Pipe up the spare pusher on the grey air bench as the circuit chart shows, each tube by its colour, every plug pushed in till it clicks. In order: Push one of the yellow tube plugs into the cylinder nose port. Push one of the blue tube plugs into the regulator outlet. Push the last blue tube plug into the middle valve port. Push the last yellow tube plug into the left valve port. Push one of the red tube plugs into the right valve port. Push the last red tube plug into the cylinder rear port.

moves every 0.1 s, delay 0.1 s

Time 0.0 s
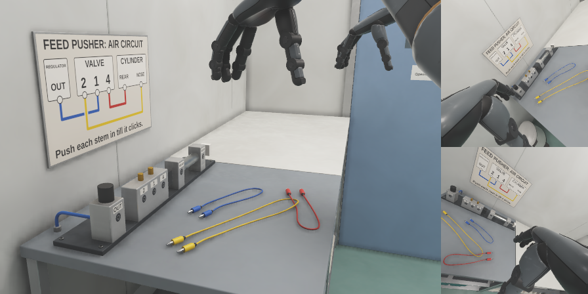C515 R588512493501600500423501564096t517487622i529606624m506607625r482607621e677510505 L516511397500600501577500436096t517513622i529394623m506393625r482393621e556513308

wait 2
Lr501511502
Lr504542495
Lr505564468
Lr504554450
Lr501527455
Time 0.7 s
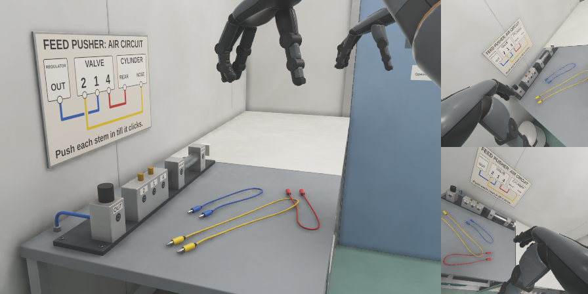C515 R588512493501600500423501564096t517487622i529606624m506607625r482607621e677510505 L516511397500600501577500436096t517513622i529394623m506393625r486434616e556513308

hold
Lr500501492
Lr500499494
L500503500t500494502i499506501m500506500r500499496
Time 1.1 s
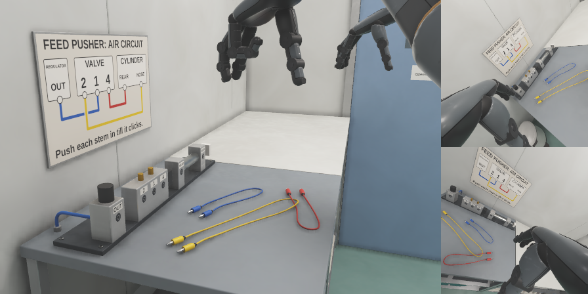C515 R588512493501600500423501564096t517487622i529606624m506607625r482607621e677510505 L516511397500600501577500436096t517513622i529394623m506393625r487461571e556513308

L500509500t500489502i499511501m500512500
L500509500t500488502i499511501m500512500
L500504500t500489500i499512500m500512500
Lt500490500i499512500m500512500
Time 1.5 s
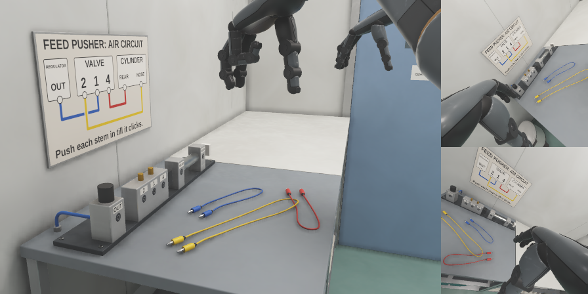C515 R588512493501600500423501564096t517487622i529606624m506607625r482607621e677510505 L516513397501600501577500436083t517503624i528404625m506403625r487460567e557514307

Lt500491500i499511500m500512500
Lt500489500i499511500m500512500
Lt500489500i499512500m500512500
Lt500491500i499512500m500512500
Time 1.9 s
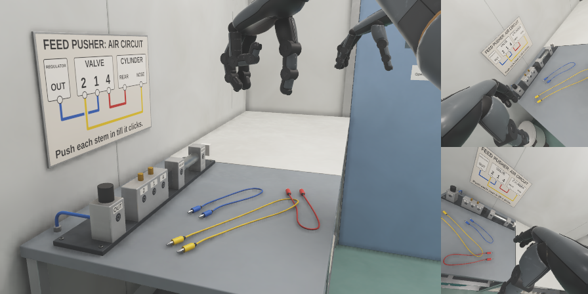C515 R588512493501600500423501564096t517487622i529606624m506607625r482607621e677510505 L516514397501600501577500436058t517492624i527418625m506417625r487460567e557514307

Lt500491500i499512500m500512500
Lt500491500i499506500m500507500 B502500495
Lt500490500i499506500m500505500 B508500486
Lt500499499i500503499 B514500473
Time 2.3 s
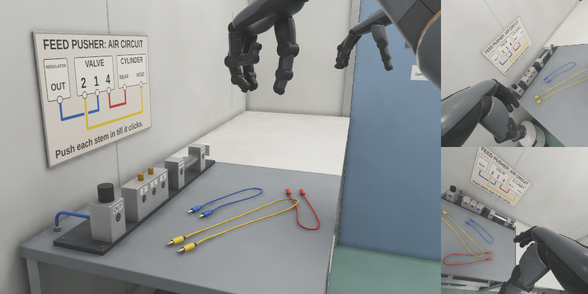C515 R588512493501600500423501564096t517487622i529606624m506607625r482607621e677510505 L516513397500600501577500436033t517481624i525431625m506431625r487460567e556514308

R499501504 Lt501487497i499510498m500509498r500500498 B520499461
R500502504 L499502504t500496500i500501500m500502500r500500499 B526499450
R501501503 L501501504t500489498i500504499m500504498r500500499 B531498442
Lt499504501i500496501m500497501r500500501 B535498436
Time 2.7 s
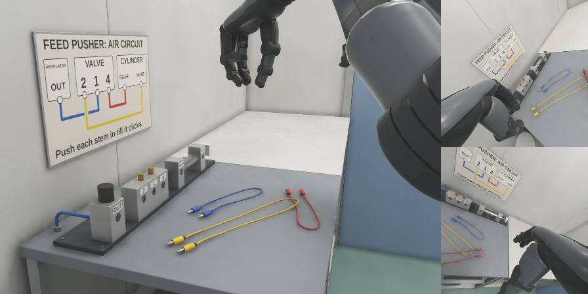C515 R595512506501600500431501572096t517487622i529606624m506607625r482607621e685510509 L513514419501600501569500428016t518471623i525439624m506437624r487460566e543514326

R501500501 Lt499502501 B538498431
B540497427
L500500502 B541497424
B541497424
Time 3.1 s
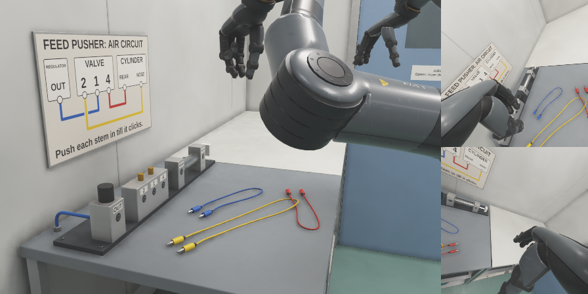C515 R612512530501600500448501585096t517487622i529606624m506607625r482607621e701510514 L514514462501600501553500415021t516472624i525435625m506435625r487460567e523514365

B540497427
L501499499 B538497429
B536497435
B532498443
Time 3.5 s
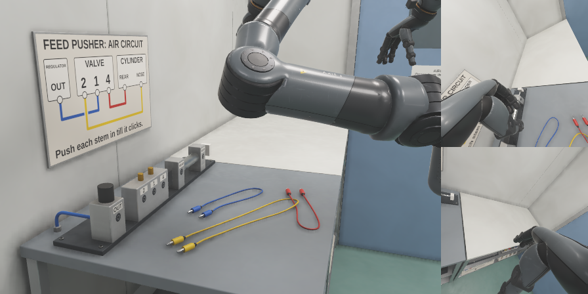C515 R636512552500600499469501595096t517487622i529606623m506607625r482607621e719510515 L525514509501600500532500405021t516472624i525435625m506435625r487460567e511514411

B527498452
L500499498 B522499462
B516499472
R499499497 L499499496 B510499483
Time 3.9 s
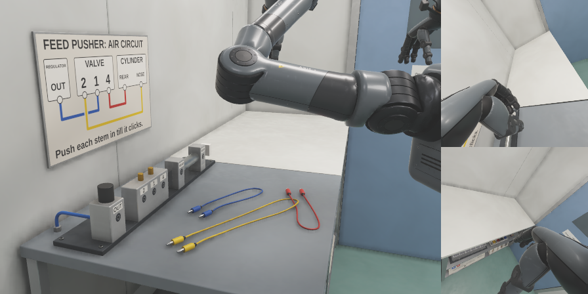C515 R655513563500600499484501599096t517487622i529606623m506607625r482607621e731510514 L538514538501600500517500401021t516472624i525435625m506435625r487460567e510514443

R498499498 L498499496
hold
hold
hold
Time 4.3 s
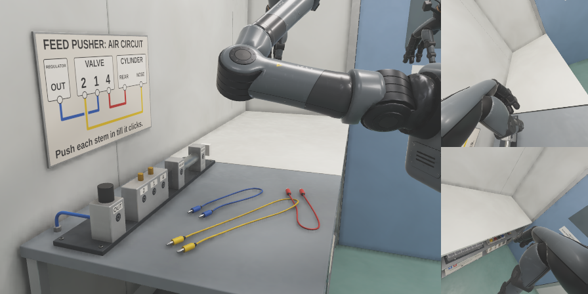C515 R658512565500600499487501599096t517487622i529606624m506607625r482607621e732510514 L541513542501600500514500401021t516472624i525435625m506435625r487460567e510514449

R500500501
hold
hold
hold
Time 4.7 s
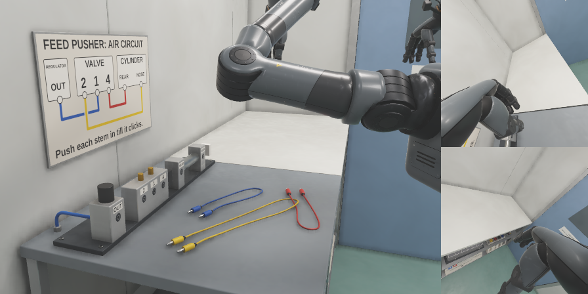C515 R658512565500600499487501599096t517487622i529606623m506607625r482607621e732510514 L541514542501600500514500401021t516472624i525435625m506435625r487460567e510514449

hold
hold
B500500500
L499500502501500500500
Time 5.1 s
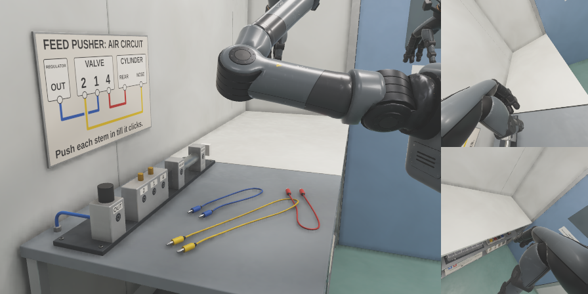C515 R658512565500600499487501599096t517487622i529606624m506607625r482607621e732510514 L541513542501600500514500401021t516472624i525435625m506435625r487460567e510514449

L498498504502500501500
L495497508504501503500e500498498
L493495513507501504500e500497496
L491493518509502505500e500497497
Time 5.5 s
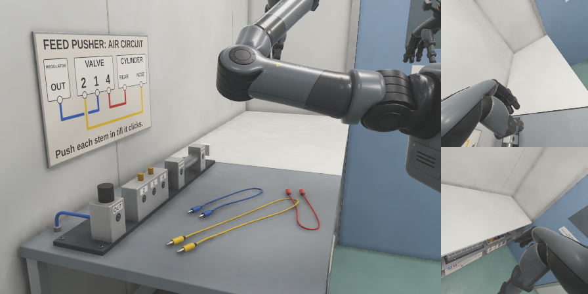C515 R658512565500600499487501599096t517487622i529606624m506607625r482607621e732510514 L540513544499600504513504401021t516472624i525435625m506435625r487460567e510514449

L488491521511503507500e500497497
L485489523513503510500e501494497
L483488525514504512500e501494496
L481484526516505515500e501494495
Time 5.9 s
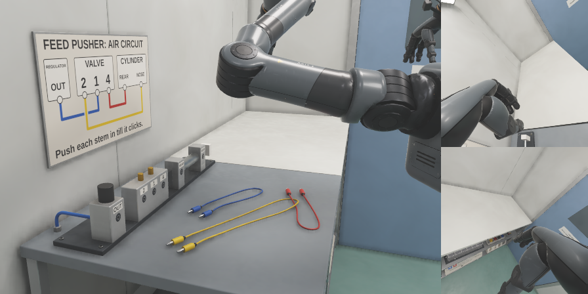C515 R658512565500600499487501599096t517487622i529606624m506607625r482607621e732510514 L534509554489597520508521402021t516472624i525435625m506435625r487460567e510512448

L480481526517506518500e501493493
L481479525518508521500e501493492
L482478524518510524500e501493492
L483478521516511527500e502491493
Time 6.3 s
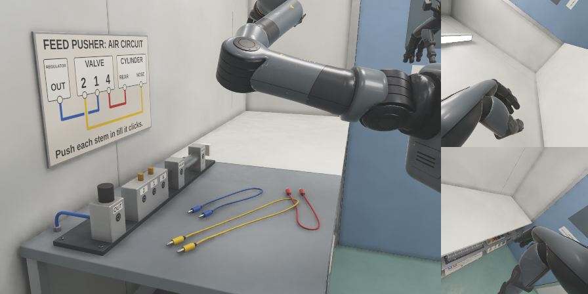C515 R658512565500600499487501599096t517487622i529606624m506607625r482607621e732510514 L525501566468584545490544411021t516472624i525435625m506435625r487460567e511509446

L487478518515512531500e502491491
L492481515514514534500e502492490
L496487511512516536500e502493489
L500494507509517538500e502493489
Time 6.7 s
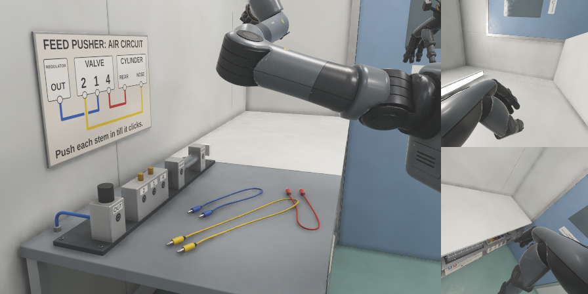C515 R658512565500600499487501599096t517487622i529606623m506607625r482607621e732510514 L519490576448551569453550427021t516472624i525435625m506435625r487460567e511506443

L503506503505518538500e503492489
L503519499502519538500
L499535495497520537500
L492554488490520536500
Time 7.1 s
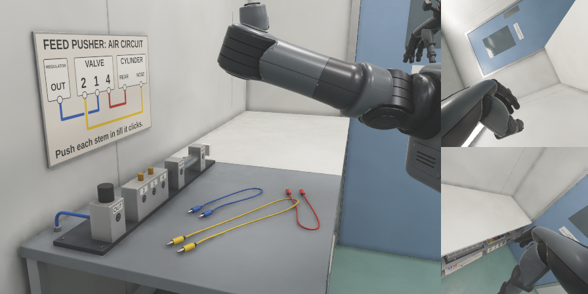C515 R658512565500600499487501599096t517487622i529606624m506607625r482607621e732510514 L520491577451513586415517450021t516472624i525435625m506435625r487460567e512503438

L484569478485519533500
L476582467479519529500e504494485
L471588454474518525500e503497486
L467590442470517522500
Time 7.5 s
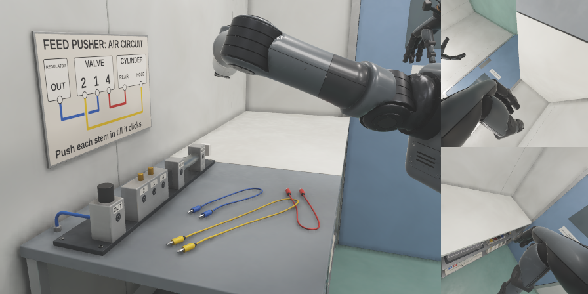C515 R658512565500600499487501599096t517487622i529606624m506607625r482607621e732510514 L515520569474512596409464480021t516472624i525435625m506435625r487460567e514500431

L465590429466516518500
L464583417464514514500e504496488
L464572408464512510500e504497488
L466560403464510507500e504497491
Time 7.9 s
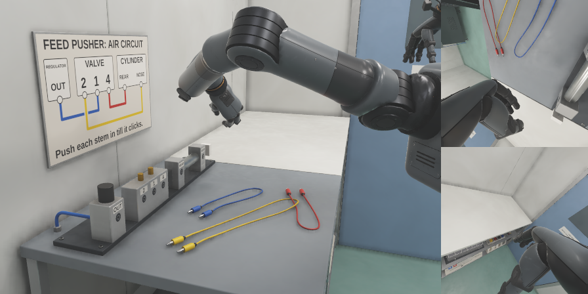C515 R658512565500600499487501599096t517487622i529606624m506607625r482607621e732510514 L500559538488550586424440525021t516472624i525435625m506435625r487460567e516498425

L470548400464508504500e504497491
L475535402465506502500e504497492
L480524408468504500500e504497493
L485515416471502498500e503498494
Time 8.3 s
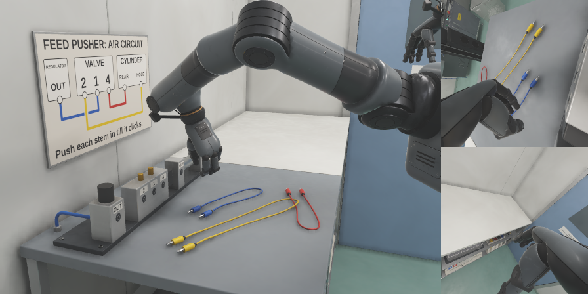C515 R658512565500600499487501599096t517487622i529606624m506607625r482607621e732510514 L487582494493585552434457562021t516472624i525435625m506435625r487460567e518496420

L489507426475500498500e503498495
L492502437478500498500e503498496
L495499449482500498500e502499497
L497498463487499498500e501499498
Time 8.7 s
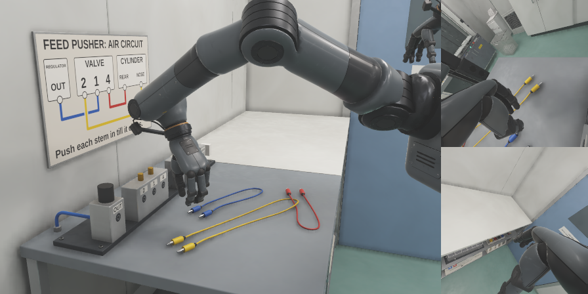C515 R658512565500600499487501599096t517487622i529606624m506607625r482607621e732510514 L481586460496599517435485574021t516472624i525435625m506435625r487460567e520495417

L499498476491499499500e500500499
L499499488495499500500
L500500497498500500500
L500500500
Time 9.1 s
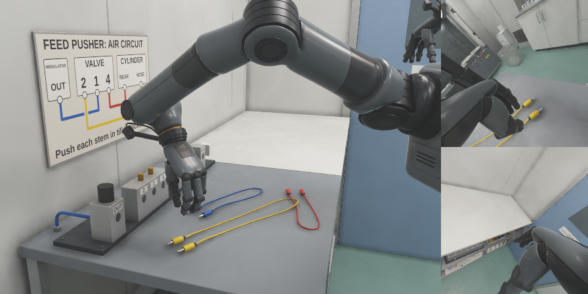C515 R658512565500600499487501599096t517487622i529606623m506607625r482607621e732510514 L480585447498600503434497575021t516472624i525435625m506435625r487460567e521494416

hold
hold
L498510497
L497520494499499500500
